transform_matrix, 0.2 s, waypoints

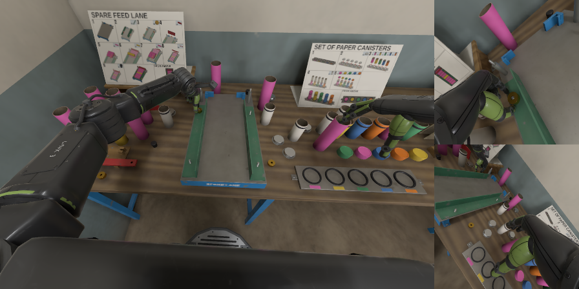R 365 -349 295, 0 0 -100, 91 43 -1, 96, tips 15 -12 123, 21 106 124, 4 106 125, -13 107 122, -28 104 102. L 677 130 81, -9 0 -100, -100 -1 9, 17, tips 14 -25 124, 15 -70 126, 7 -44 74, -10 -40 66, -21 -39 59. Base. Head 3 55. Camera 96 4 611, 57 3 -82, 5 -100 0
right matrix: -0.425 0.905 -0.005 0.365 0.905 0.425 -0.003 -0.349 -0.001 -0.006 -1.000 0.295; gripper: 0.096; thumb: 0.015 -0.012 0.123; index: 0.021 0.106 0.124; middle: 0.004 0.106 0.125; ring: -0.013 0.107 0.122; little: -0.028 0.104 0.102
left matrix: 0.012 -0.996 -0.093 0.677 -1.000 -0.012 -0.002 0.130 0.001 0.093 -0.996 0.081; gripper: 0.017; thumb: 0.014 -0.025 0.124; index: 0.015 -0.070 0.126; middle: 0.007 -0.044 0.074; ring: -0.010 -0.040 0.066; little: -0.021 -0.039 0.059
base: 0.000 0.000 0.000
head: 0.051 0.958

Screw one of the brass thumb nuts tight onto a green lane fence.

right matrix: -0.425 0.905 -0.004 0.364 0.905 0.425 -0.001 -0.351 0.001 -0.004 -1.000 0.295
left matrix: 0.013 -0.996 -0.093 0.677 -1.000 -0.012 -0.001 0.124 0.000 0.093 -0.996 0.087; gripper: 0.018; thumb: 0.015 -0.024 0.124; index: 0.015 -0.070 0.125; middle: 0.006 -0.044 0.074; ring: -0.010 -0.040 0.065
